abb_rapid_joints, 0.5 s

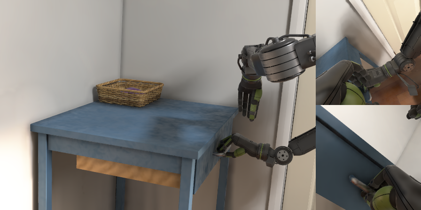R joints -3 7 -13 59 31 40 -18, 492 -231 697, 82 -7 -56, 56 -7 83, 0, tips 14 45 122, 22 47 125, 4 45 123, -11 41 119, -27 58 108. L joints 65 4 -87 84 72 -57 -13, 388 -149 868, 1 8 -100, 0 100 8, 50, tips 15 -15 125, 21 -79 125, 4 -79 125, -13 -80 122, -27 -82 110. Torso joints 463. Base. Camera 369 1242 1174, 23 -95 -21, -97 -25 6
T_ROB_R: MoveAbsJ [-2.6,7.4,-12.8,59.1,30.7,39.8,-17.8], vmax, fine, tool0;
T_ROB_R: g_MoveTo 0.0;
T_ROB_R: Set_thumb [13.7,45.5,121.9];
T_ROB_R: Set_index [21.5,47.0,124.6];
T_ROB_R: Set_middle [3.7,45.1,122.7];
T_ROB_R: Set_ring [-11.2,41.5,118.9];
T_ROB_R: Set_little [-27.2,57.9,108.3];
T_ROB_L: MoveAbsJ [65.2,4.3,-87.0,83.7,71.8,-56.5,-13.4], vmax, fine, tool0;
T_ROB_L: g_MoveTo 49.7;
T_ROB_L: Set_thumb [15.0,-14.7,124.5];
T_ROB_L: Set_index [20.8,-79.3,125.2];
T_ROB_L: Set_middle [3.9,-79.3,125.2];
T_ROB_L: Set_ring [-12.5,-79.8,121.7];
T_ROB_L: Set_little [-27.5,-82.2,109.7];
Set_torso [463.0];
Set_base [0.0,0.0,0.0];

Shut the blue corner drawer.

T_ROB_R: MoveAbsJ [-0.8,7.3,-12.7,57.9,30.7,39.5,-17.6], vmax, fine, tool0;
T_ROB_R: Set_thumb [22.6,82.5,97.9];
T_ROB_R: Set_index [17.8,24.0,111.4];
T_ROB_R: Set_middle [5.2,37.7,118.5];
T_ROB_R: Set_ring [-10.8,40.7,118.6];
T_ROB_R: Set_little [-27.0,58.5,108.8];
T_ROB_L: MoveAbsJ [65.2,4.3,-87.0,83.6,71.9,-56.5,-13.5], vmax, fine, tool0;
T_ROB_L: g_MoveTo 50.3;
T_ROB_L: Set_thumb [14.9,-13.9,124.9];
T_ROB_L: Set_index [20.8,-78.9,125.0];
T_ROB_L: Set_middle [4.0,-78.8,124.8];
T_ROB_L: Set_ring [-12.5,-80.3,121.7];
T_ROB_L: Set_little [-27.4,-82.4,109.7];
